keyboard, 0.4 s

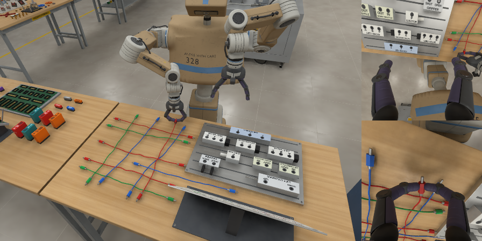R -60 837 897, 0 100 0, 99 0 -10, 7, tips 0 -12 129, 0 12 130. L 189 577 769, 0 100 0, -98 0 17, 126, tips 0 75 146, 0 -74 147. Base. Camera 871, -3 68 73, 100 4 0

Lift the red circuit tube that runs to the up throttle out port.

R> d1 r43 i2 e1 l2 x7 L> a20 f4 w4 i3 q10 j2 x19 thumb 0 -13 0 index 0 12 0
